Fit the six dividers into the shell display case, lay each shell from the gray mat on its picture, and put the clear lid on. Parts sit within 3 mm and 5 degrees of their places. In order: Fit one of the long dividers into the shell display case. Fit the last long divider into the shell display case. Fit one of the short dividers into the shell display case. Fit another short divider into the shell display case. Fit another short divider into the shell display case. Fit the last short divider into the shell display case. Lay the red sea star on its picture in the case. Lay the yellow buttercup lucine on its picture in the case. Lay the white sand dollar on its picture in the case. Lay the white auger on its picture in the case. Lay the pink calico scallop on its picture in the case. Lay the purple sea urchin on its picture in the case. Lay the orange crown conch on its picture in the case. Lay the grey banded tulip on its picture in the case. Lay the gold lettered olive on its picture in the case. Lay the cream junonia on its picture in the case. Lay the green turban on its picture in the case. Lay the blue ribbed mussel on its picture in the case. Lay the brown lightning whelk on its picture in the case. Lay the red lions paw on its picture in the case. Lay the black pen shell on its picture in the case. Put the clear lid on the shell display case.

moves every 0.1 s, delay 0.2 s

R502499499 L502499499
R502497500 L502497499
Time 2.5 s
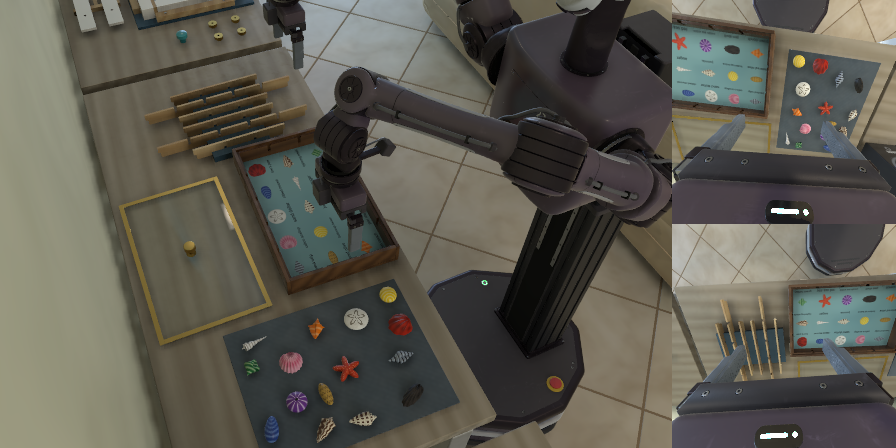C552 R471728555500600500543500409110e543649578 L501734439500600500542500409110e570657409

R502490500e497492498 L502491500e498493502
R502482500e497483498 L502483500e498484502
R502476499e497478497 L502477499e498479503
R502473499e497477495 L502473499e499478504
R501475499e497478496 L502476499e498480504
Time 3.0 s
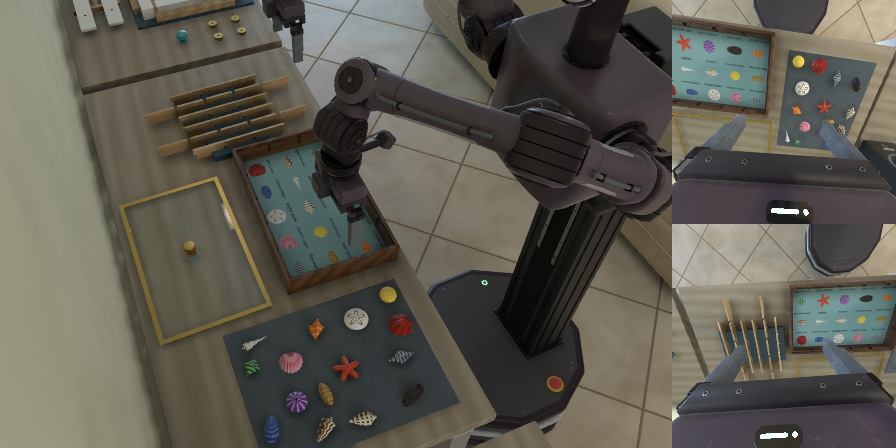C552 R471723555500600500542500409110e544645577 L501729439500600500542500409110e570653409

R501479499e496481498 L502480500e497482503
R502480500e497481498 L501481500e497482502
R502480500e497480498 L501480500e498481502
R502482499e496481499 L502482499e498482501
R502487499e496485500 L502487499e497486500
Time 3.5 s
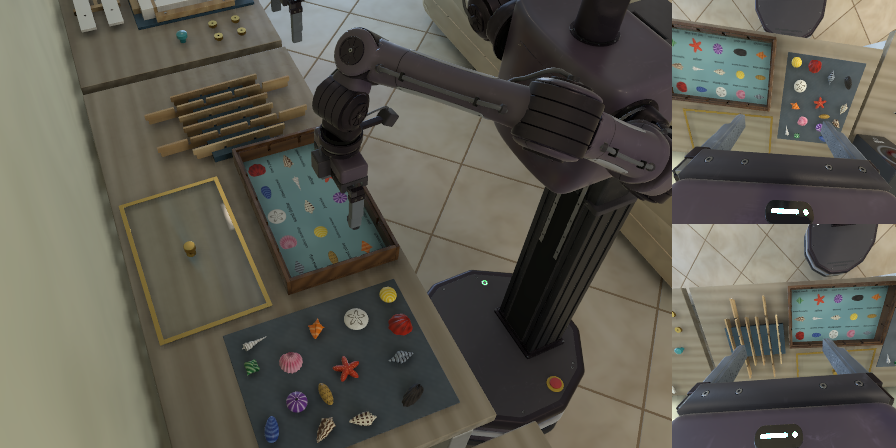C552 R471710555500600500542500409110e544633577 L501716439500600500543500409110e570641409

hold
hold
hold
hold
hold
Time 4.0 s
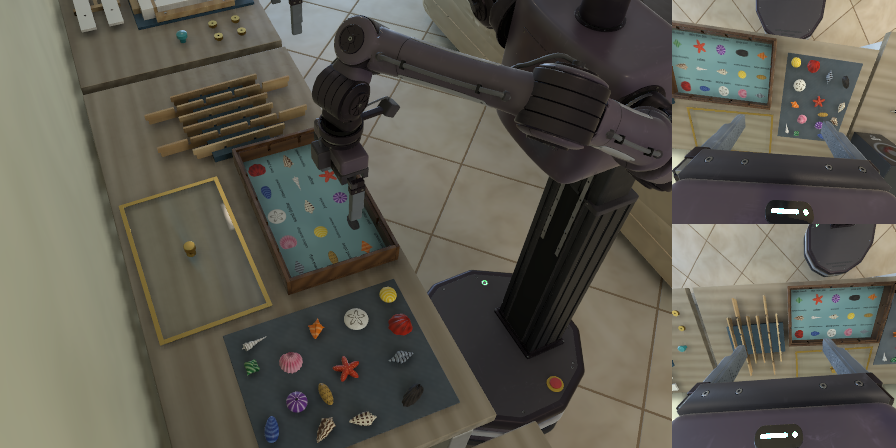C552 R471706555500600500543500410110e543627578 L501712439500600500542500409110e570635409

B501499500
B504493499
B509483498
B514472497
B519463495
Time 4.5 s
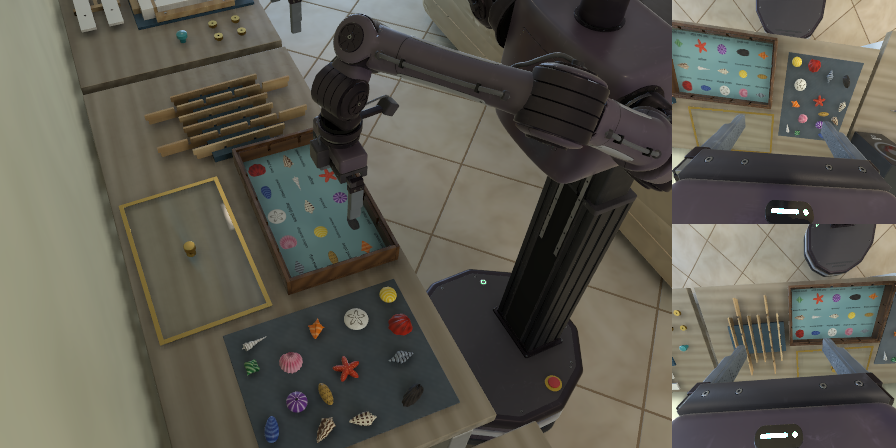C552 R470705556500600500542500409110e542627578 L500712440500600500542500409110e569635409

B523456494
B526452494
B526451494
B525452494
B523455494
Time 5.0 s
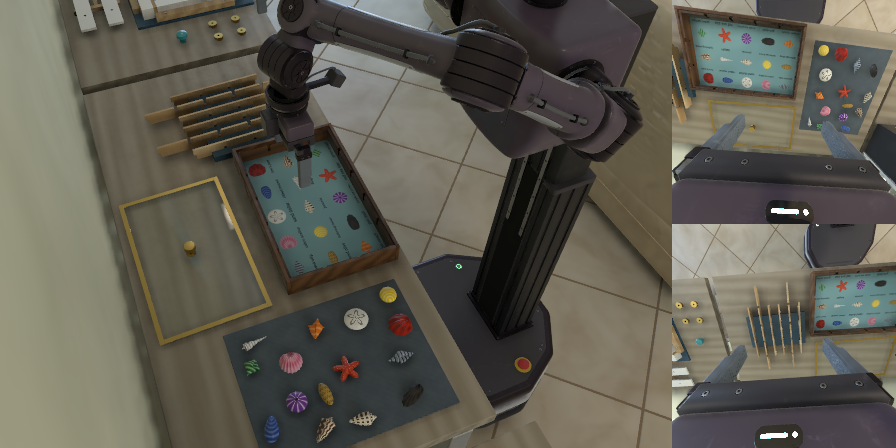C552 R449706576501600500541500409110e525627594 L477712459500600500540500409110e548635425

B521460495
B517468496
B512477497
L504499497 B507487498
hold
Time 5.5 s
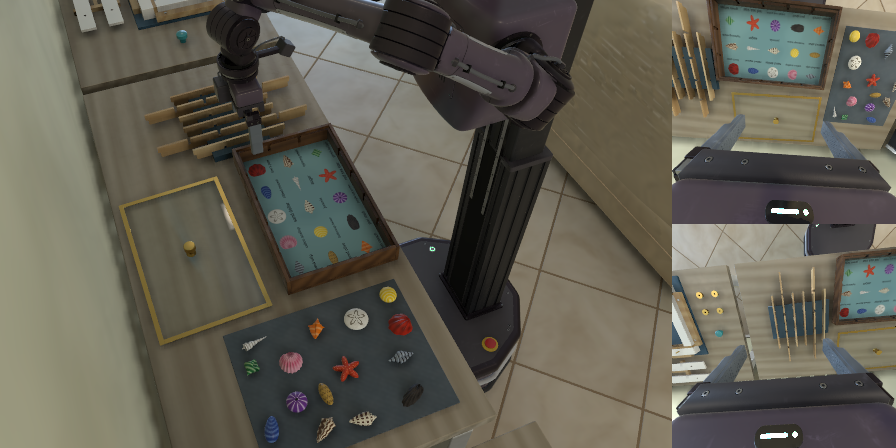C552 R431707595501600500539499408110e506627612 L456712477500600500539500408110e526635442

hold
hold
hold
hold
hold
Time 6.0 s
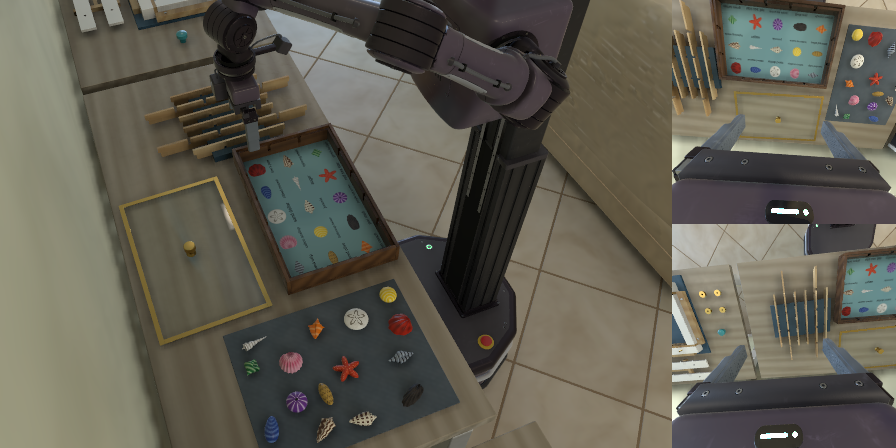C552 R431705595500600500539500408110e504627615 L456712477500600500539500408110e524635444

hold
hold
hold
hold
hold
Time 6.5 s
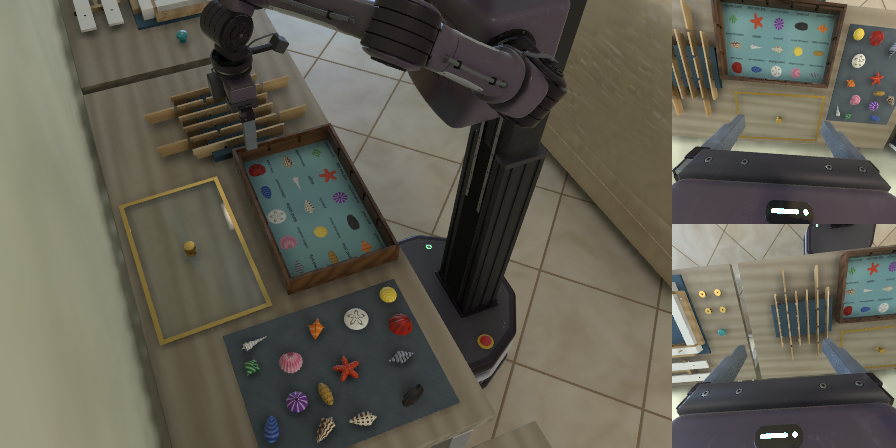C552 R430706596500600500539500408110e504627615 L455712478500600500538500408110e523635445

R501501503500501500500
R501502508499502501500
R503502513499504501500
R505504517498506501500
R506506521497507502500
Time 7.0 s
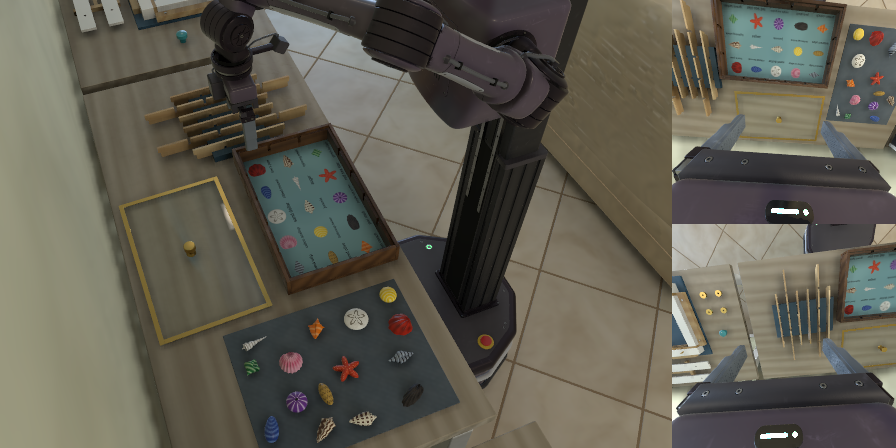C552 R430707598500600499536499407110e504628616 L455712478500600500538500408110e523635445

R506510525497509502500
R508515527496510501500
R509521528496510501500e509517518
R511526526495511500500
R512531521494511499500
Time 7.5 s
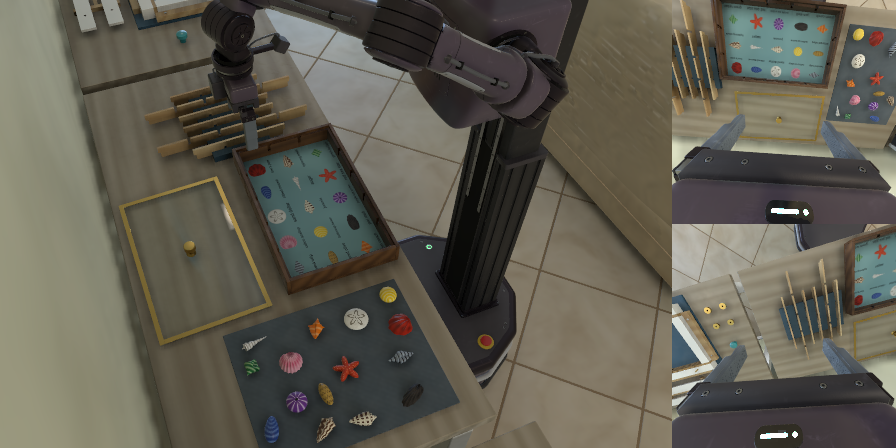C552 R432713612497600493521493402110e509634625 L455712478500600500538500408110e523635445

R513537516494510499500e505532521
R513543509494509498500e503536520
R512547500493507497500e499539517
R511550491493505497500e495541513
R509551481494503496500e490543509
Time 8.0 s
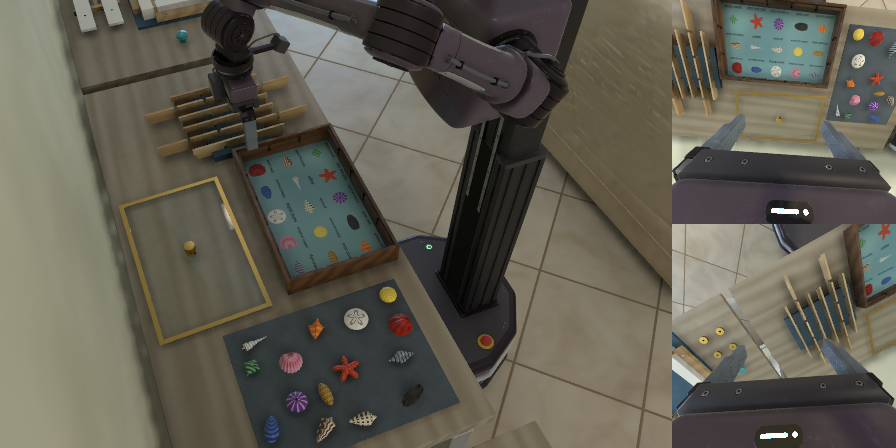C552 R438734621497598481501481402110e514650637 L455712478500600500538500408110e523635445

R508550471495501495500e485544505
R506547463496499496500e482540500
R503543456497497496500e478537496
R502538452498495497500e474536491
R501533451499493498500e474535488
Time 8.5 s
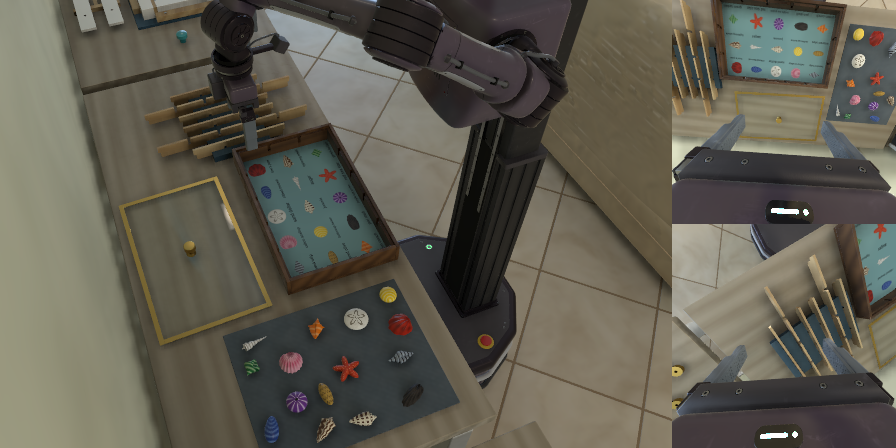C552 R441762607505596471497471404110e509671641 L455712478500600500539500408110e523635445

R499527451501492499500e471532484
R497521452503490500500e468518480
R495514455504489501500e467509477
R494511458505489502500e467505475
R494508464506490504500e471503476
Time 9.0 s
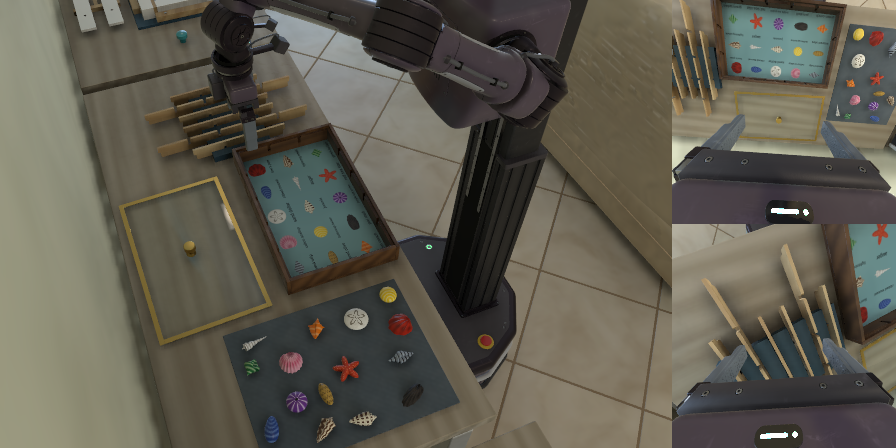C552 R441779581513596474510472404110e495687634 L455712478500600500538500408110e523635445

R493503471507490505500e475499477
R493500476507491505500e476494477
R492498481507492505500e479495478
R491497485507493505500e483494480
R491496489506494505500e484493481
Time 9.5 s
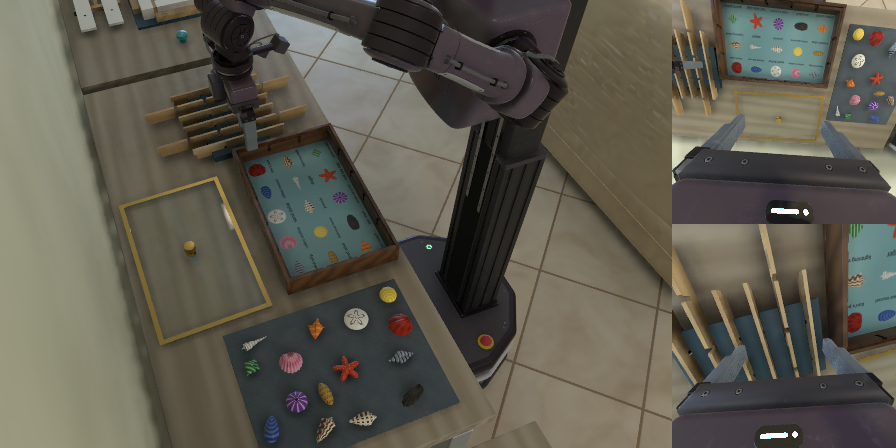C552 R436782563509599488531486406110e480687621 L455712478500600500538500408110e523635445

R492495492505495505500e488493485
R494496494504496504500e490493487
R496496496503497503500e491494489
R498497498502498502500
R500498499501499501500
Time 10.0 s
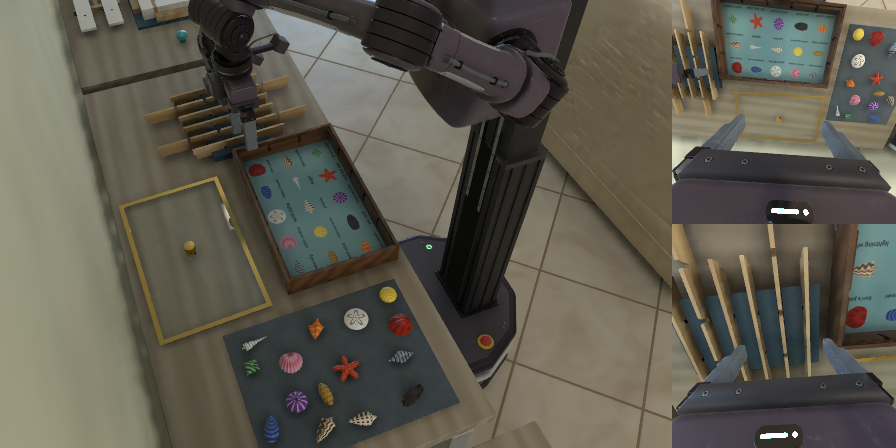C552 R431780558501600499541498409110e473683613 L455712478500600500538500408110e523635445

hold
hold
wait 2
R502499499
R503498499
hold
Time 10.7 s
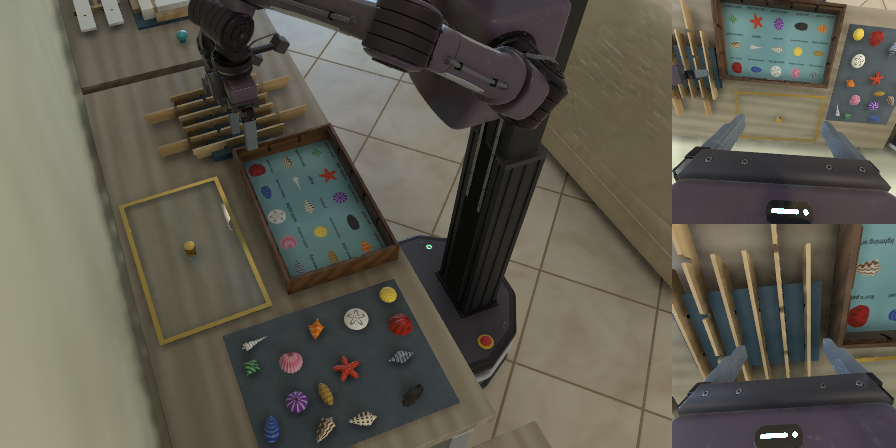C552 R431780558500600500542500409110e473682612 L455712478500600500538500408110e523635445

hold
R501499499500500500460
R501499499500500500460
R501499500500500500460
R502499500500500500460
R502499500500500500460
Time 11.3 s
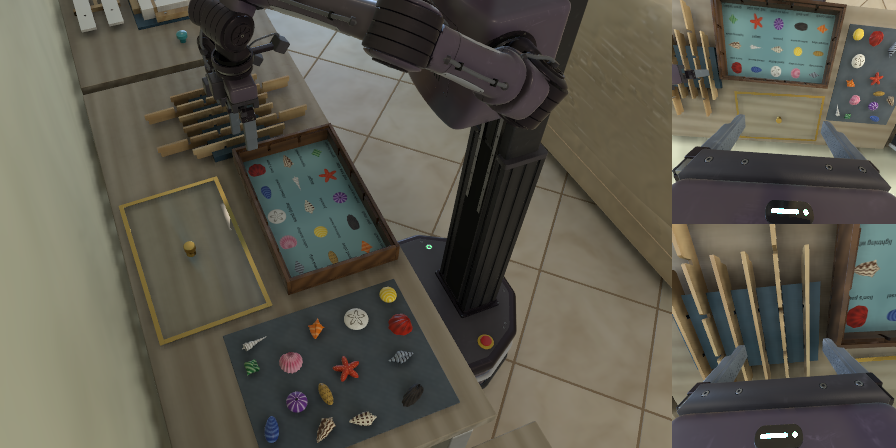C552 R431780557500600500542500409106e473682612 L455712478500600500538500408110e523635445

R502499500500500500460
R501499500500500500460
R501499499500500500460
R501499499500500500464
hold
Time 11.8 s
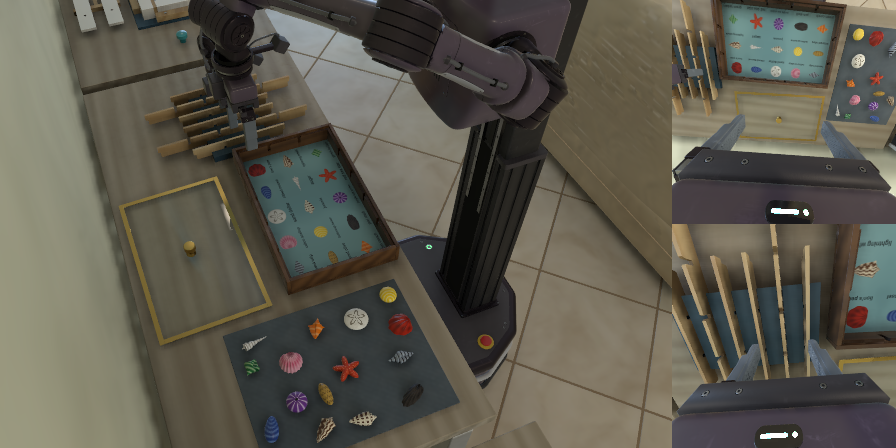C552 R431780558500600500542499409062e473682612 L455712478500600500538500408110e523635445

hold
hold
hold
R504502500
R506507501501500501500
R507514502
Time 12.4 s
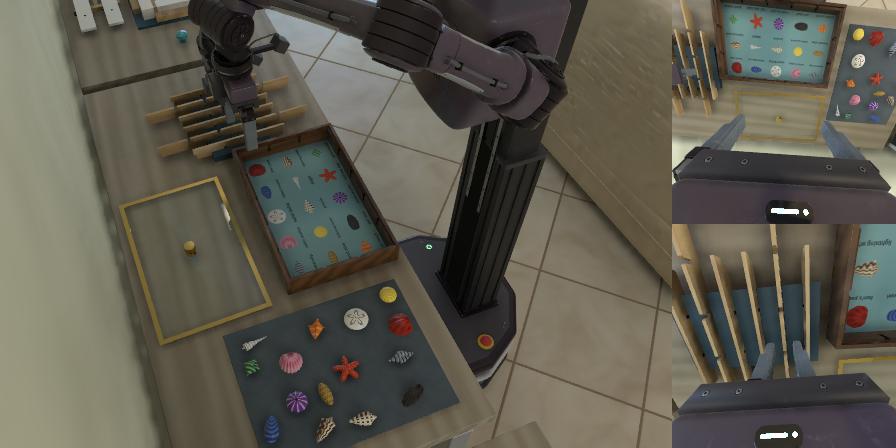C552 R431780557501600500542499409026e473682612 L455712478500600500538500408110e523635445

R507518501
R505518501
R503516500
R501512500
R501507499
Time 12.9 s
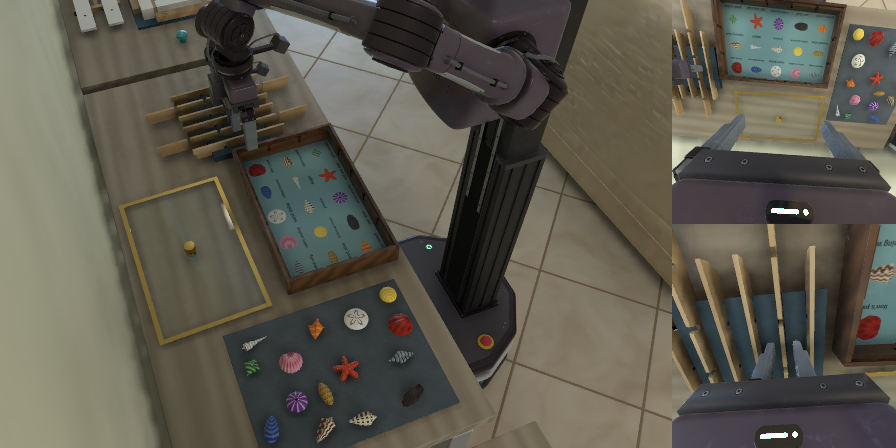C552 R434789559500600500542500409026e473685612 L455712478500600500538500408110e523635445

hold
hold
R502499500500500500474
hold
hold
hold
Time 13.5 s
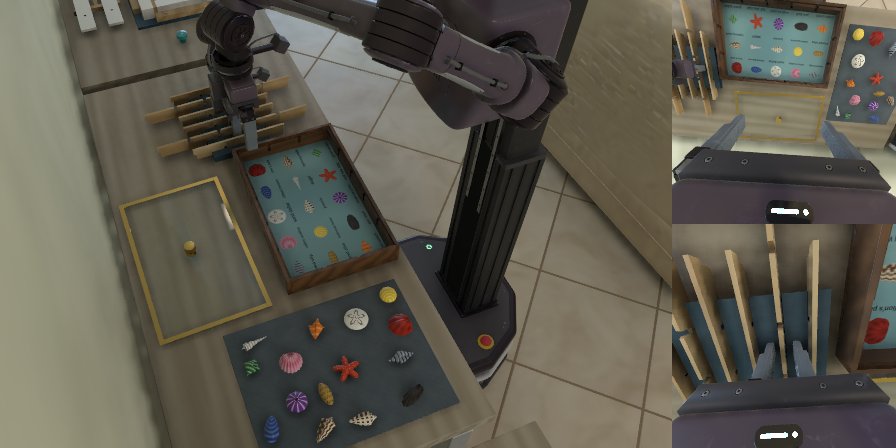C552 R434792558500600500542500409025e472687611 L455712478500600500538500408110e523635445

R501499499
hold
hold
hold
R501490499 L507505491500505500460e503497495
R502480499 L513511480500511500460e510494485
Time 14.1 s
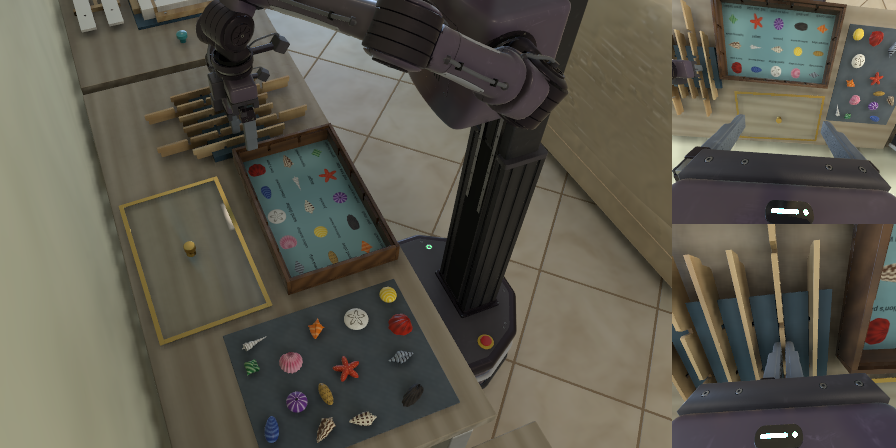C552 R434792559500600500542500409005e472687611 L455712478500600500538500408110e523635445

R504470497500498500500 L520518466500518501460e515497473
R507464491500494500500 L526524456500523501500
R516467477500485500500 L529527451500526500500
R525476463500475500500 L529528449500528499460
R531487452500467500500e483494474 L529529449500528500463
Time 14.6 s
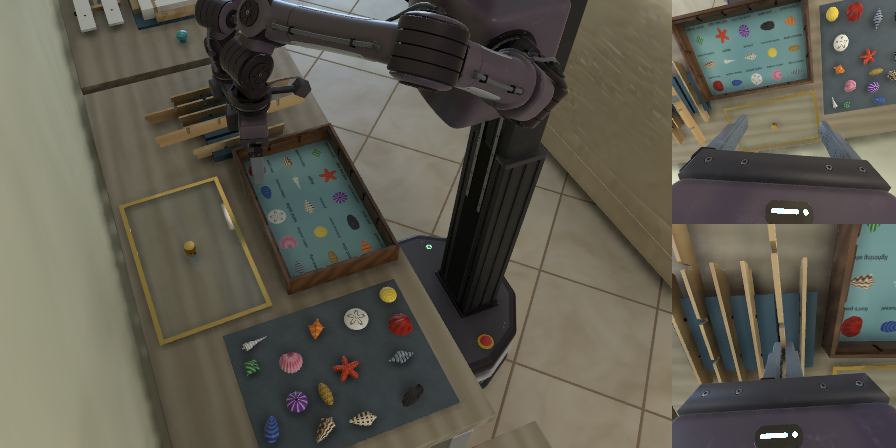C552 R436778555500600500549500413005e473682613 L465722462499600500508500400095e531634432

R535494446500462500500e480494465 L529529450500528500500e524515466
R538498444500461500500e480498458 L529529450500528500500e524524464
R538499444500461500500e481498452 L530529450500528500500e525529465
R538499444500461500500e483490445 L530528449499528500500e527528469
R537499445500462500500e488490442 L529528450499528500500e528528473
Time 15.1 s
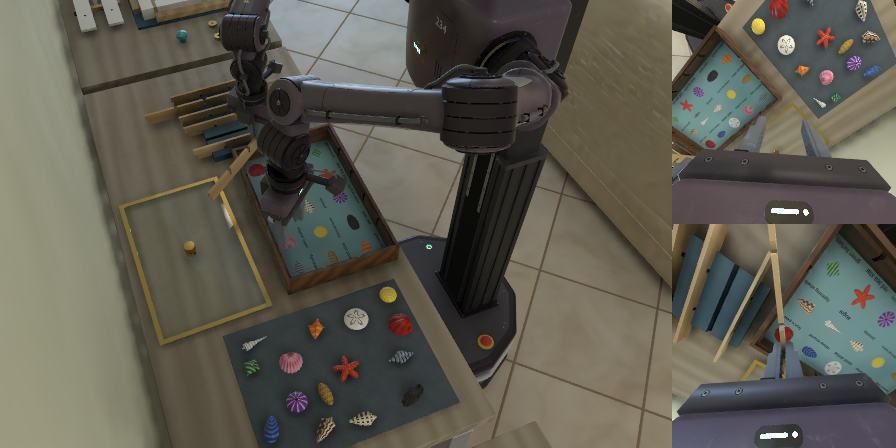C552 R454773528500600500593500463005e466679599 L481738434500600500456500410050e546641412

R534500449500464500500e493496444 L529528451500528500500e528530477
R531503455500468500500e497500450 L528528452500528500500e528529481
R523508468499477500500e500504461 L524524458499525500500e523524487
R515514480499485500500 L520519467499520500500e518519491
R506513492499492499500 L514512480499514500500e510514495
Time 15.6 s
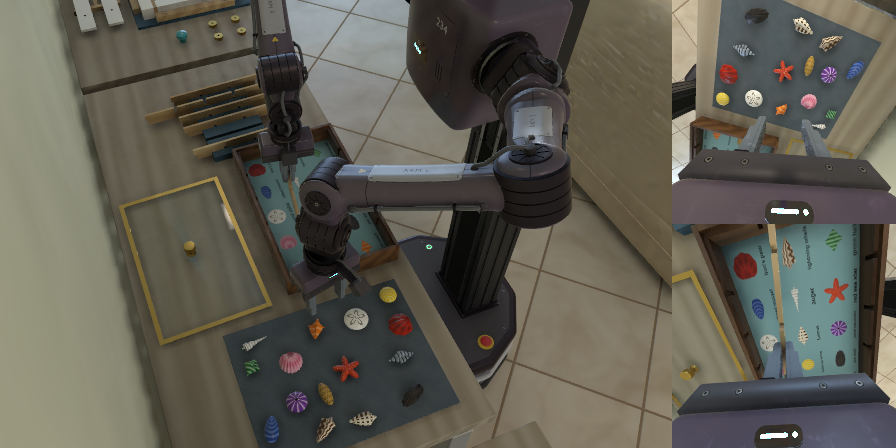C552 R473774500499600501596500529005e461676569 L497755407500600501416500445050e564657397

R501509500 L507506490499508500500e506508497
R500504502 L503501496
hold
L501499501
hold
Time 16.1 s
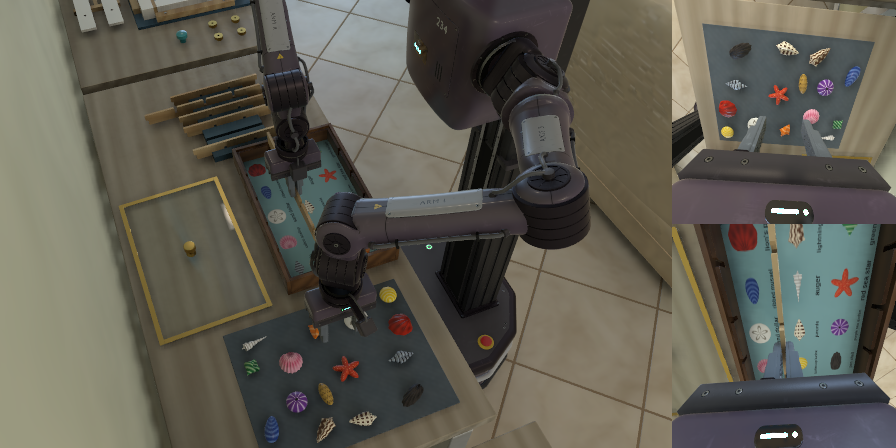C552 R476780496500600500592500539005e461679562 L502760398500600500408500461050e571664394

hold
hold
R500499502 L501498503
R500500503
R500500503 L501498503
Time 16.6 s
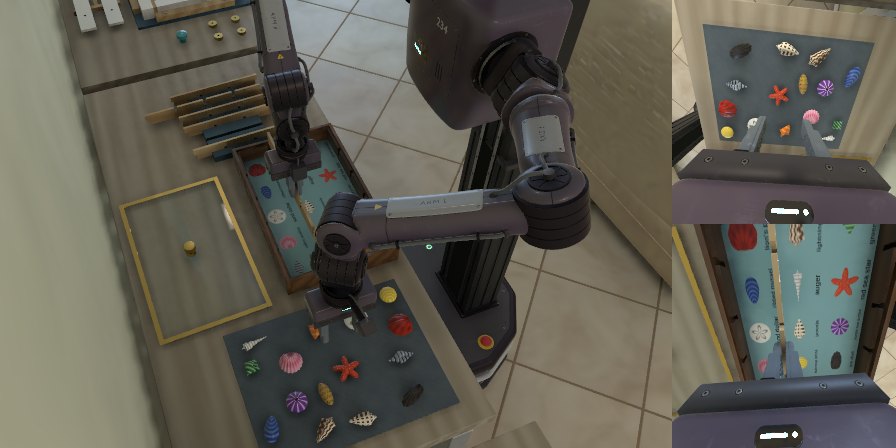C552 R476779496500600500592500539005e461679562 L502760398500600500408500461050e572664394

hold
L500499501
hold
hold
R501499501500500501500
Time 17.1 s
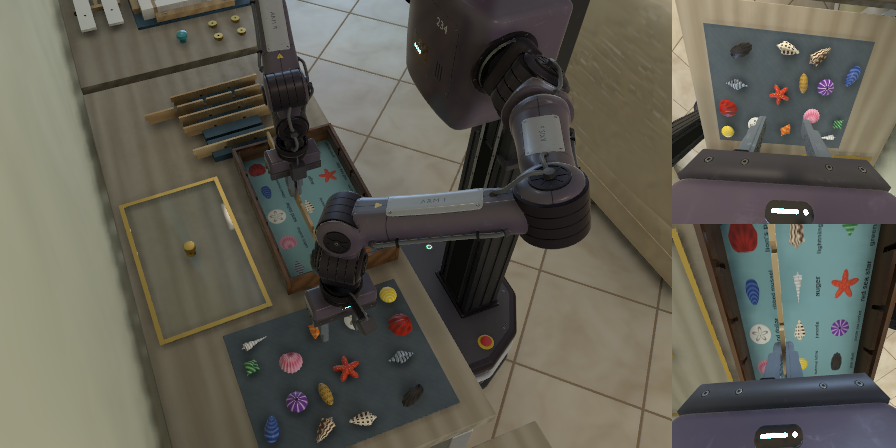C552 R475780497500600500592500539005e461679562 L502759398500600500408500461050e572664394

hold
hold
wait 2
R500500502
R500502502
R500504502
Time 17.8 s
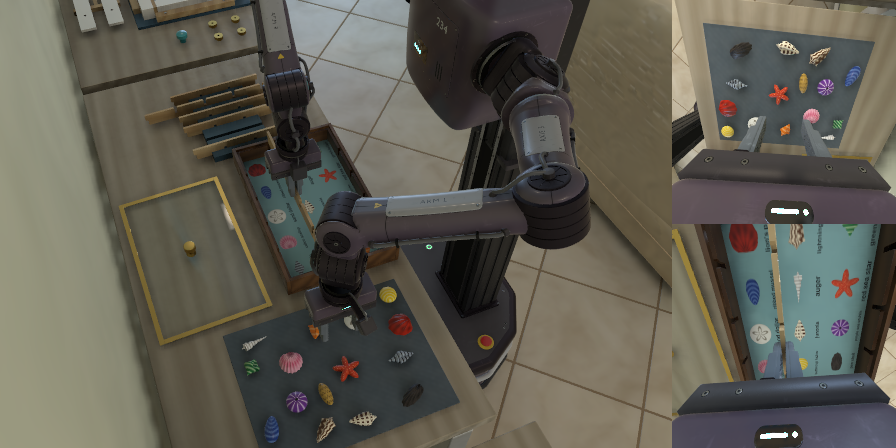C552 R476780497499600500592500539005e461679562 L502759398500600500408500461050e571664394

R499505503501500500500
R499505503
R500505502
R500504502501500501500
R500504502
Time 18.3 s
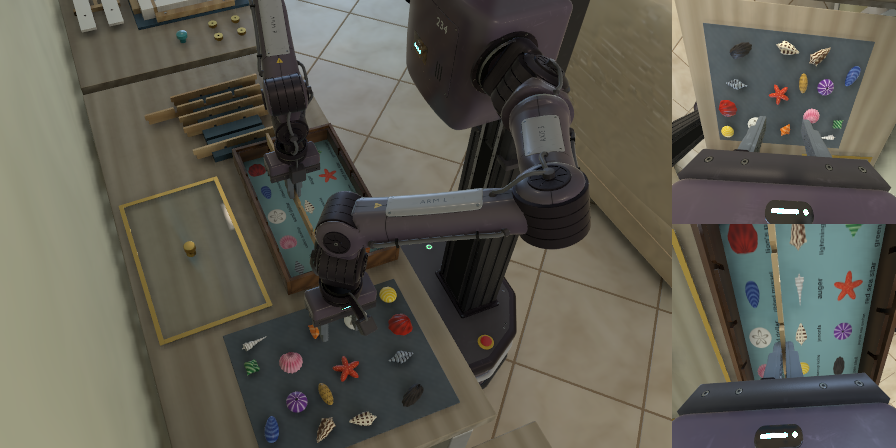C552 R475782497500600501592500539005e462680561 L502759398500600500408500461050e571664394

R501504501
R501503500
R501503500
R501503500
R501503500
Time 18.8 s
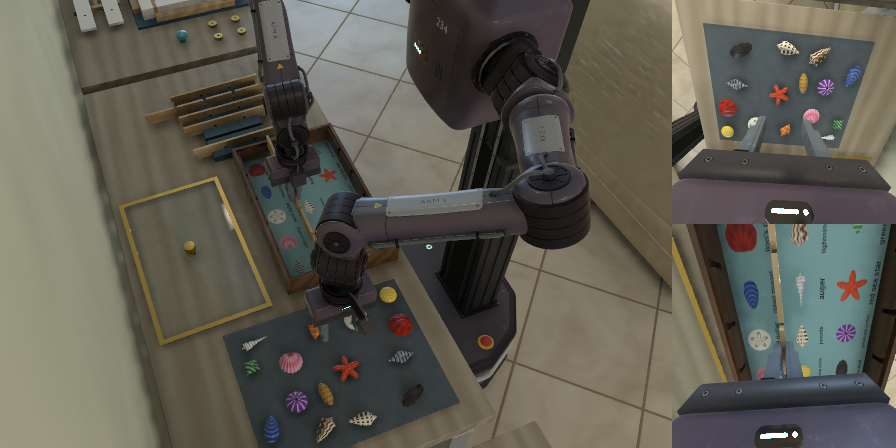C552 R475785497499600502592500539005e462681560 L502759398500600500408500461050e571664394

R501503501
R501504502499500500500
R501504502
R500505501499500499500
R500505501
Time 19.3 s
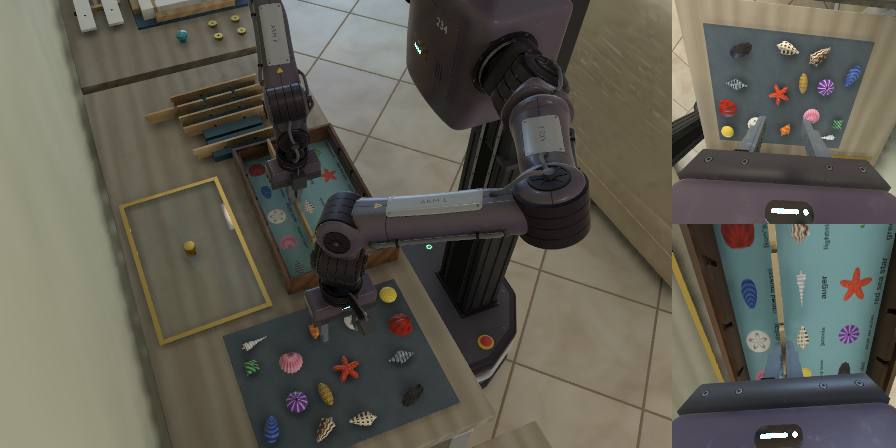C552 R475787497499600501592501538005e462683560 L502759398500600500408500461050e571664394

R501505502499500500500
R501504501499500500500
R501504501
R500504501
R500503502
